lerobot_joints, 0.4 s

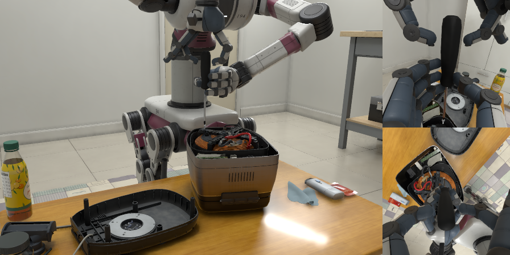R joints 153 51 59 113 -74 -77 -166, 598 -252 391, -6 1 -100, -76 -65 4, 38, tips 0 -29 129, 23 100 131, 0 27 131, -23 102 130. L joints 112 -1 56 99 -42 59 36, 594 -244 338, 56 -83 0, -83 -56 -1, 15, tips 0 18 144, 23 -16 146, 0 -15 145, -23 -6 146. Torso joints 27. Camera 1438 -738 477, -85 45 -26, 47 88 1
{"right_j1.pos": 153.1, "right_j2.pos": 51.0, "right_j3.pos": 58.9, "right_j4.pos": 112.7, "right_j5.pos": -73.9, "right_j6.pos": -77.3, "right_j7.pos": -165.9, "right_grip.pos": 30, "right_thumb_x.pos": 0.0, "right_thumb_y.pos": -28.9, "right_thumb_z.pos": 129.2, "right_index_x.pos": 23.0, "right_index_y.pos": 100.1, "right_index_z.pos": 131.5, "right_middle_x.pos": 0.0, "right_middle_y.pos": 26.7, "right_middle_z.pos": 130.6, "right_ring_x.pos": -23.0, "right_ring_y.pos": 101.6, "right_ring_z.pos": 129.9, "left_j1.pos": 112.5, "left_j2.pos": -0.6, "left_j3.pos": 55.8, "left_j4.pos": 99.2, "left_j5.pos": -41.6, "left_j6.pos": 58.8, "left_j7.pos": 35.9, "left_grip.pos": 12, "left_thumb_x.pos": 0.0, "left_thumb_y.pos": 18.1, "left_thumb_z.pos": 143.6, "left_index_x.pos": 23.0, "left_index_y.pos": -16.5, "left_index_z.pos": 146.3, "left_middle_x.pos": 0.0, "left_middle_y.pos": -14.6, "left_middle_z.pos": 145.5, "left_ring_x.pos": -23.0, "left_ring_y.pos": -6.0, "left_ring_z.pos": 145.6, "t1.pos": 27.2}

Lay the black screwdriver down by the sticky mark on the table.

{"right_j1.pos": 152.1, "right_j2.pos": 52.5, "right_j3.pos": 67.9, "right_j4.pos": 111.5, "right_j5.pos": -71.8, "right_j6.pos": -85.7, "right_j7.pos": -165.7, "right_grip.pos": 30, "right_thumb_x.pos": 0.0, "right_thumb_y.pos": -29.3, "right_thumb_z.pos": 129.4, "right_index_x.pos": 23.0, "right_index_y.pos": 103.7, "right_index_z.pos": 128.0, "right_middle_x.pos": 0.0, "right_middle_y.pos": 27.0, "right_middle_z.pos": 130.5, "right_ring_x.pos": -23.0, "right_ring_y.pos": 102.0, "right_ring_z.pos": 129.6, "left_j1.pos": 112.3, "left_j2.pos": -0.6, "left_j3.pos": 55.7, "left_j4.pos": 99.1, "left_j5.pos": -41.7, "left_j6.pos": 58.8, "left_j7.pos": 36.0, "left_grip.pos": 0, "left_thumb_x.pos": 0.0, "left_thumb_y.pos": 1.0, "left_thumb_z.pos": 136.3, "left_index_x.pos": 23.0, "left_index_y.pos": -4.8, "left_index_z.pos": 142.2, "left_middle_x.pos": 0.0, "left_middle_y.pos": -6.7, "left_middle_z.pos": 142.5, "left_ring_x.pos": -23.0, "left_ring_y.pos": 3.0, "left_ring_z.pos": 141.6, "t1.pos": 27.9}
